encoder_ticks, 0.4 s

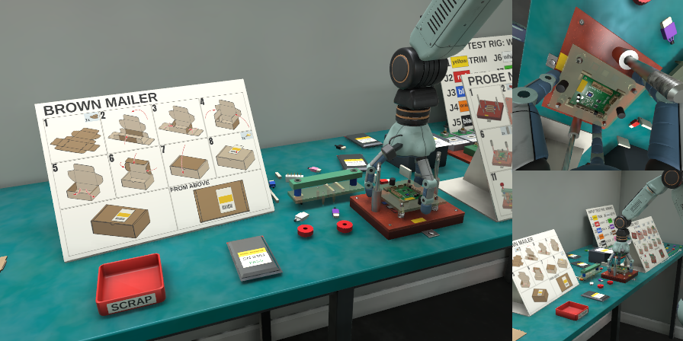R joints -1 11 119 0 39 1, 385 6 49, 0 0 -100, 100 1 0, 116, tips 0 -66 147, 56 31 147, -59 32 147. Torso joints 163. Base. Camera -232 486 424, 89 -24 -39, -28 -96 -5
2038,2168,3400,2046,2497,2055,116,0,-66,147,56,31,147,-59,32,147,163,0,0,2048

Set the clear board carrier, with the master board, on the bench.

2038,2122,3379,2045,2563,2055,101,0,-58,149,41,24,148,-44,25,149,164,0,0,2048
